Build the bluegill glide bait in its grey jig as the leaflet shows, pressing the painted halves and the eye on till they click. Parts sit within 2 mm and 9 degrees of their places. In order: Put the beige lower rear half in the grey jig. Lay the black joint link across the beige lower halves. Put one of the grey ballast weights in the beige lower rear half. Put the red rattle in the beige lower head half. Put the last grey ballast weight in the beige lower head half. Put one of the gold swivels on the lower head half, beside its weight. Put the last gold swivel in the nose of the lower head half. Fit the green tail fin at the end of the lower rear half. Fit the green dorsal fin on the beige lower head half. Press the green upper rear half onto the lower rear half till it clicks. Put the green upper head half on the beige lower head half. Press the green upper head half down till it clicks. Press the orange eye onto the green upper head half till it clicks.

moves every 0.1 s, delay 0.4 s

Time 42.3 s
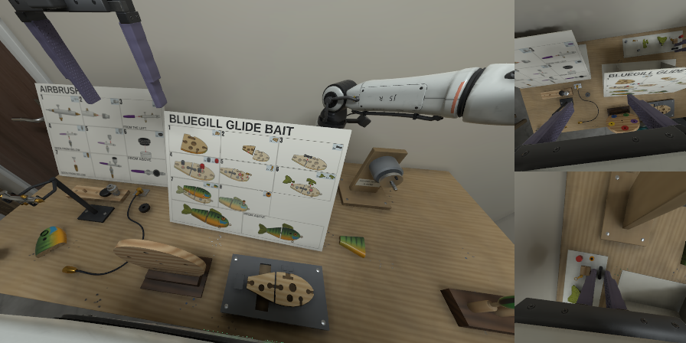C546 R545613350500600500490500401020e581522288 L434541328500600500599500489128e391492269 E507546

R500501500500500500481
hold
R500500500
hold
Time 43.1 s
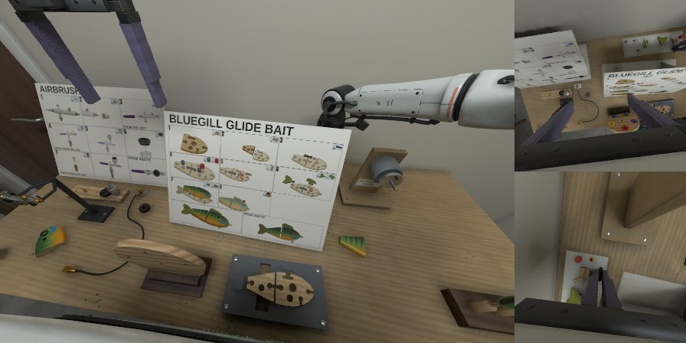C546 R545616350500600500490500401009e581524289 L434541328500600500599500489128e391492269 E507546

R500497500
R500493500
R500489500
R500485500
R500477500
R501468499
R502456497
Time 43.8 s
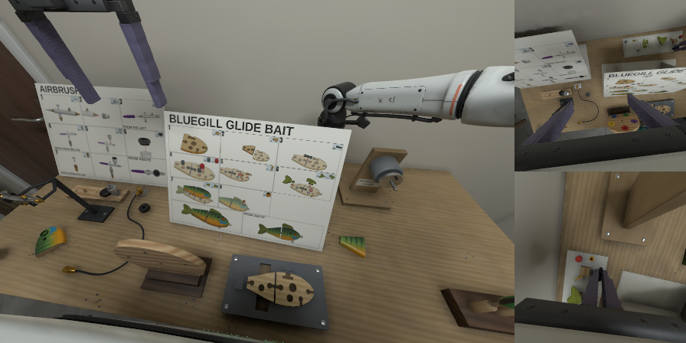C546 R545613350500600500490500401009e581523288 L434541328500600500599500489128e391492269 E507546

R504448494
R510448487e510471484
R516455479e518471478
R521474467
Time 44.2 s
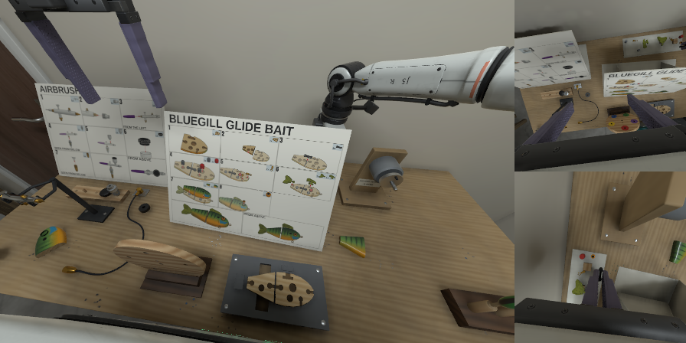C546 R545601349500600500490500401009e582518287 L434541328500600500599500489128e391492269 E507546

R522495456
R515507449
R504511446
R493513445e520493475
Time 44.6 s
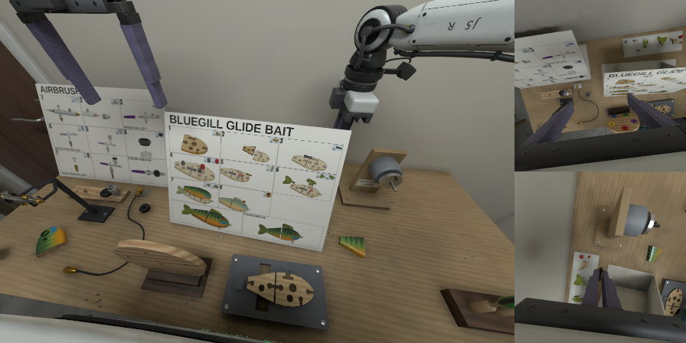C546 R550581342500600501490501401009e587507280 L434541328500600500599500489128e391492269 E507546

R487515447499501500500e513493480
R480516449e506495488
R474516452e499495496
R468516457e490493505
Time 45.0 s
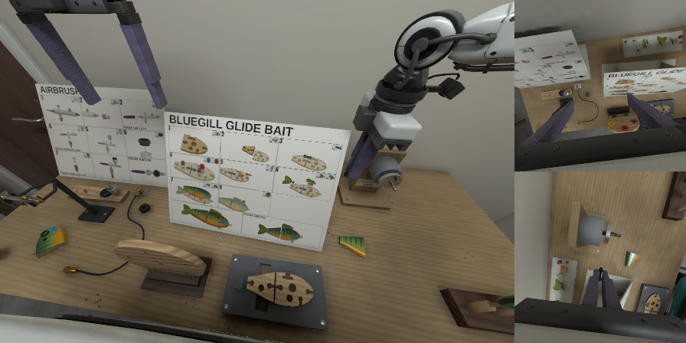C546 R555584320500600501490501401009e603502266 L434541328500600500599500489128e391492270 E507546

R462517461e480491513
R458518466498501501500e470490519
R455518470e462491524
R453518474
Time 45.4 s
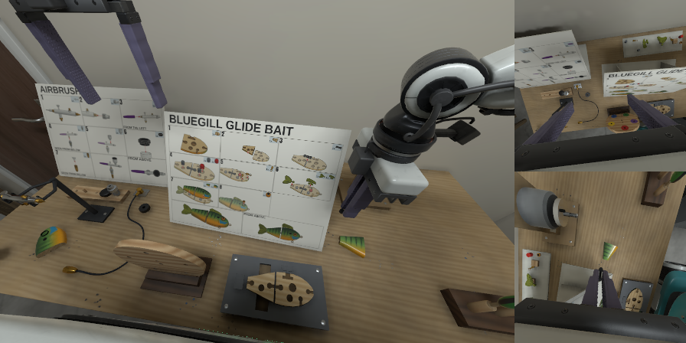C546 R546590298501600501489501401009e606499260 L434541328500600500599500489128e391492270 E507546

R453518476
R461518481
R471516486
R482513492500500501500
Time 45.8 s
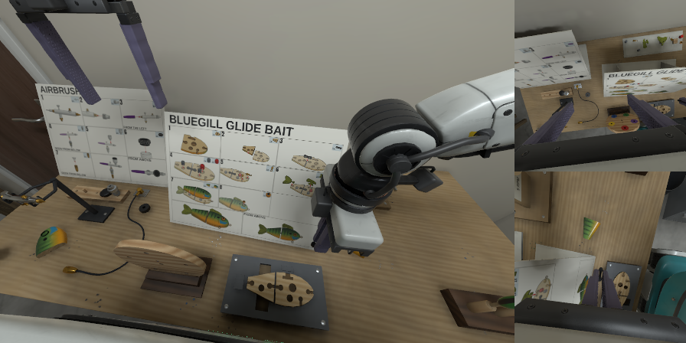C546 R527598283501600499488499401009e593495268 L434541328500600500599500489128e391492269 E507546

R490510495
R495506498
R498504500
hold
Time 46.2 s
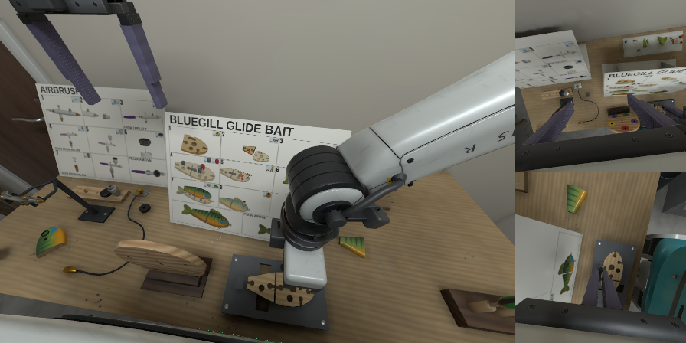C546 R512606275501600499488499401009e574494276 L434541328500600500599500489128e391492269 E507546

hold
hold
hold
hold
